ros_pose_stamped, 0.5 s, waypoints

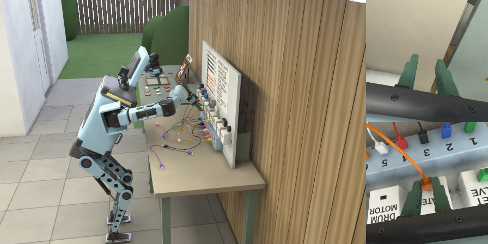R 662 1 181, 64 0 -77, -1 100 0, 19. L 404 445 253, 20 0 -98, 0 100 0, 30. Base. Camera 186 -2397 1160, 13 90 -41, 99 -14 0
right_pose: {position: {x: 0.6618, y: 0.0006, z: 0.1812}, orientation: {x: -0.005, y: 0.941, z: 0.001, w: 0.337}}
right_gripper: {position: 0.0187}
left_pose: {position: {x: 0.4039, y: 0.4448, z: 0.2532}, orientation: {x: 0.001, y: 0.995, z: 0.000, w: 0.101}}
left_gripper: {position: 0.0296}
base: {forward: 0.0000, left: 0.0000, turn_left: 0.000}

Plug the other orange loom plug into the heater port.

right_pose: {position: {x: 0.6792, y: 0.0006, z: 0.1811}, orientation: {x: -0.005, y: 0.940, z: 0.001, w: 0.340}}
right_gripper: {position: 0.0002}
left_pose: {position: {x: 0.4042, y: 0.4446, z: 0.2528}, orientation: {x: 0.001, y: 0.995, z: 0.000, w: 0.100}}
base: {forward: -0.0004, left: -0.0001, turn_left: 0.000}
